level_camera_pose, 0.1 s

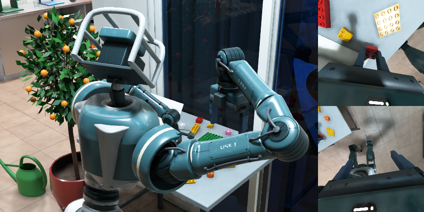R 188 552 1072, 0 100 0, 56 0 -83, 110. L 31 933 1505, 0 100 1, -45 1 -89, 30. Base. Camera 988, -1 41 91, 100 3 0
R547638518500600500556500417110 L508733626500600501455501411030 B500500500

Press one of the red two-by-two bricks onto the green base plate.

L508733626500600501455501411000 B494510483
